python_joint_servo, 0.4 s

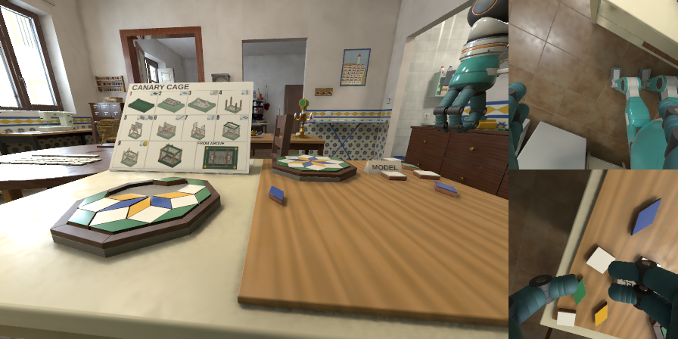R joints 100 113 -78 85 108 -85 -96, 429 -594 122, 1 1 -100, -2 100 1, 26, tips 0 -22 129, 12 21 131, -12 21 131. L joints 147 119 -78 131 -53 113 -40, 290 356 268, 0 0 -100, 0 -100 0, 126, tips 0 75 145, 12 -74 147, -12 -74 147. Torso joints 366. Base. Head -19 16. Camera 182 -31 155, 91 -31 -27, -32 -95 0
right.servo_j([1.737, 1.975, -1.369, 1.480, 1.885, -1.482, -1.670])
right.gripper.move(0.026)
right.move_thumb(0.000, -0.022, 0.129)
right.move_index(0.012, 0.021, 0.131)
right.move_middle(-0.012, 0.021, 0.131)
left.servo_j([2.562, 2.071, -1.362, 2.279, -0.921, 1.969, -0.696])
left.gripper.move(0.126)
left.move_thumb(0.000, 0.075, 0.145)
left.move_index(0.012, -0.074, 0.147)
left.move_middle(-0.012, -0.074, 0.147)
torso.move(0.366)
base.move(0.000, 0.000, 0.000)
head.move(-0.326, 0.278)

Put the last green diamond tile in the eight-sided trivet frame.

right.servo_j([1.739, 1.976, -1.367, 1.484, 1.884, -1.482, -1.665])
right.move_middle(-0.012, 0.022, 0.131)
left.servo_j([2.560, 2.074, -1.365, 2.276, -0.924, 1.969, -0.702])
base.move(0.012, -0.050, 0.078)
head.move(-0.323, 0.278)
